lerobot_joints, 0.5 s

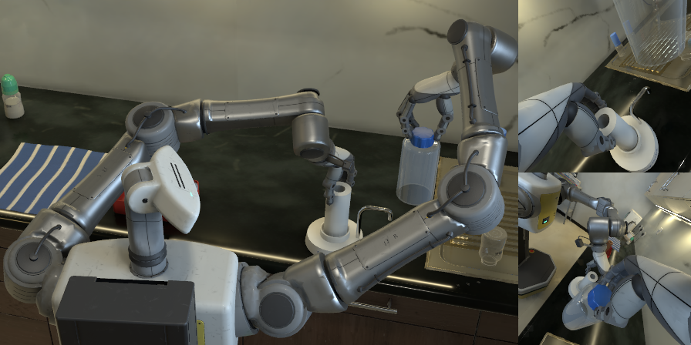R joints -33 121 60 72 149 -103 -58, 459 -520 342, 0 0 -100, 26 97 0, 38, tips 14 25 134, 26 79 135, 6 79 135, -11 72 131. L joints 113 0 -67 63 -107 76 -120, 496 -349 149, 0 0 -100, -87 48 0, 46, tips 14 -21 134, 26 -83 136, 7 -83 135, -11 -76 132. Torso joints 565. Base. Camera -1006 -273 1271, 81 6 -58, 7 -100 0
{"right_j1.pos": -33.1, "right_j2.pos": 121.3, "right_j3.pos": 60.4, "right_j4.pos": 72.0, "right_j5.pos": 149.3, "right_j6.pos": -102.7, "right_j7.pos": -58.5, "right_grip.pos": 37, "right_thumb_x.pos": 14.3, "right_thumb_y.pos": 24.5, "right_thumb_z.pos": 133.8, "right_index_x.pos": 25.8, "right_index_y.pos": 79.4, "right_index_z.pos": 135.3, "right_middle_x.pos": 6.4, "right_middle_y.pos": 78.5, "right_middle_z.pos": 135.0, "right_ring_x.pos": -11.1, "right_ring_y.pos": 72.5, "right_ring_z.pos": 131.4, "left_j1.pos": 113.3, "left_j2.pos": 0.5, "left_j3.pos": -67.4, "left_j4.pos": 62.9, "left_j5.pos": -106.7, "left_j6.pos": 76.5, "left_j7.pos": -119.6, "left_grip.pos": 45, "left_thumb_x.pos": 13.7, "left_thumb_y.pos": -20.8, "left_thumb_z.pos": 133.8, "left_index_x.pos": 26.0, "left_index_y.pos": -83.4, "left_index_z.pos": 135.6, "left_middle_x.pos": 6.7, "left_middle_y.pos": -82.9, "left_middle_z.pos": 135.4, "left_ring_x.pos": -11.1, "left_ring_y.pos": -76.0, "left_ring_z.pos": 131.5, "t1.pos": 564.8, "forward.pos": 0.0, "left.pos": 0.0, "turn_left.pos": 0.0}

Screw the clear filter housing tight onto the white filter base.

{"right_j1.pos": -33.2, "right_j2.pos": 121.4, "right_j3.pos": 60.4, "right_j4.pos": 71.8, "right_j5.pos": 149.3, "right_j6.pos": -102.8, "right_j7.pos": -58.6, "right_grip.pos": 23, "right_thumb_x.pos": 14.3, "right_thumb_y.pos": 67.6, "right_thumb_z.pos": 116.8, "right_index_x.pos": 22.3, "right_index_y.pos": 50.5, "right_index_z.pos": 125.5, "right_middle_x.pos": 6.1, "right_middle_y.pos": 63.0, "right_middle_z.pos": 130.0, "right_ring_x.pos": -11.1, "right_ring_y.pos": 72.5, "right_ring_z.pos": 131.5, "left_j1.pos": 112.7, "left_j2.pos": 0.2, "left_j3.pos": -68.1, "left_j4.pos": 63.3, "left_j5.pos": -107.2, "left_j6.pos": 75.9, "left_j7.pos": -118.9, "left_grip.pos": 31, "left_thumb_x.pos": 13.7, "left_thumb_y.pos": -32.7, "left_thumb_z.pos": 131.8, "left_index_x.pos": 25.0, "left_index_y.pos": -75.3, "left_index_z.pos": 134.5, "left_middle_x.pos": 6.7, "left_middle_y.pos": -77.8, "left_middle_z.pos": 134.4, "left_ring_x.pos": -11.1, "left_ring_y.pos": -75.9, "left_ring_z.pos": 131.6, "t1.pos": 564.7, "forward.pos": 0.0, "left.pos": 0.0, "turn_left.pos": 0.0}
